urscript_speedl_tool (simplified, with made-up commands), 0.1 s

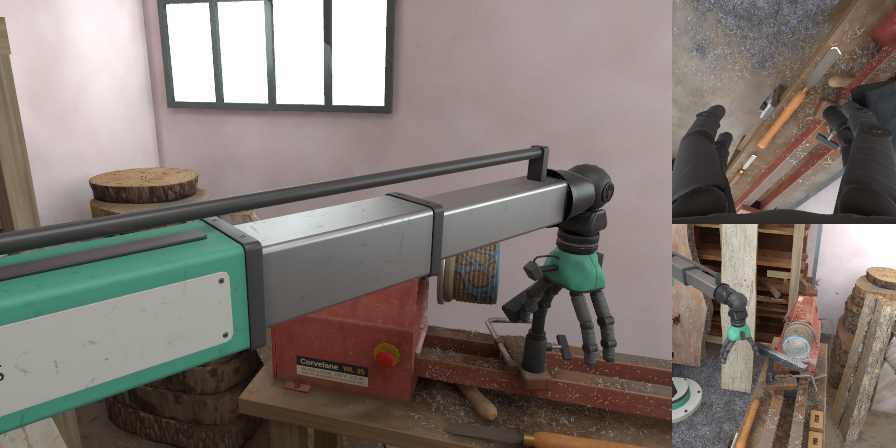R 376 430 757, 0 100 0, -34 0 94, 126, tips 18 -74 147, 18 73 147, -18 74 147, -18 -74 147. Camera 1403, 0 30 95, 100 0 0

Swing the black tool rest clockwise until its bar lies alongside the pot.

speedl(in_tool([0.080, 0.064, -0.001, 0.01, -0.03, 0.56]), a=5)
rq_move(0)
set_thumb([0.000, 0.000, 0.000])
set_index([0.000, 0.000, 0.000])
set_middle([0.000, 0.000, 0.000])
set_ring([0.000, 0.000, 0.000])
